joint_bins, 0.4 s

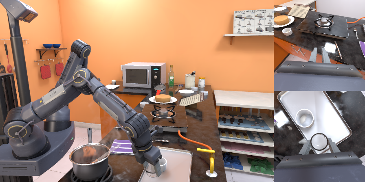R joints -18 64 -67 69 63 66 -92, 630 -284 937, 24 25 -94, 71 -70 0, 58. L joints -33 35 -108 143 109 72 -146, 346 399 1024, 83 10 -54, 8 -99 -7, 16. Torso joints 547. Base. Camera 608 -990 1430, -5 97 -24, 100 4 -1

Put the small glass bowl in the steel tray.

136 140 137 129 137 115 120 124 129 128 129 128 129 128 127 38 129 128 128 128
